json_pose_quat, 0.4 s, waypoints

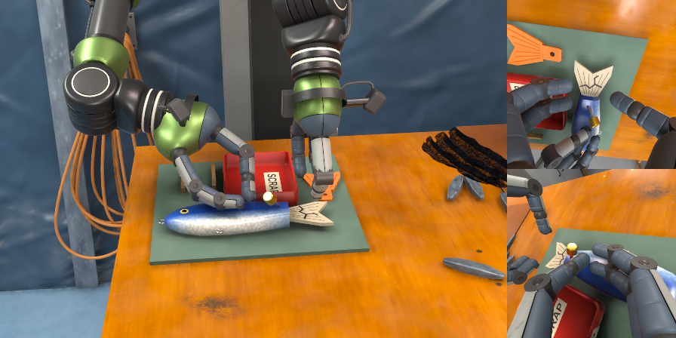R 601 0 53, 50 66 -56, 56 -74 -38, 0, tips 0 -11 145, 12 9 147, -12 4 143. L 583 92 58, -2 -3 -100, 98 20 -3, 40, tips 0 29 129, 12 -28 131, -12 -28 131. Camera 1411 119 516, -88 -11 -46, -11 99 -3
{"right": {"position": [0.601, 0.000, 0.053], "rotation": [0.302, -0.860, -0.197, -0.361], "gripper": 0.000, "thumb": [0.000, -0.011, 0.145], "index": [0.012, 0.009, 0.147], "middle": [-0.012, 0.004, 0.143]}, "left": {"position": [0.583, 0.092, 0.058], "rotation": [0.003, 0.631, 0.776, -0.019], "gripper": 0.040, "thumb": [0.000, 0.029, 0.129], "index": [0.012, -0.028, 0.131], "middle": [-0.012, -0.028, 0.131]}}

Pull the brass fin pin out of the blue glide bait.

{"right": {"position": [0.595, 0.001, 0.036], "rotation": [0.303, -0.864, -0.194, -0.352], "gripper": 0.025, "thumb": [0.000, -0.010, 0.145], "middle": [-0.012, 0.053, 0.151]}, "left": {"position": [0.583, 0.099, 0.058], "rotation": [0.002, 0.621, 0.784, 0.001], "thumb": [0.000, 0.028, 0.130], "index": [0.012, -0.029, 0.131], "middle": [-0.012, -0.029, 0.131]}}
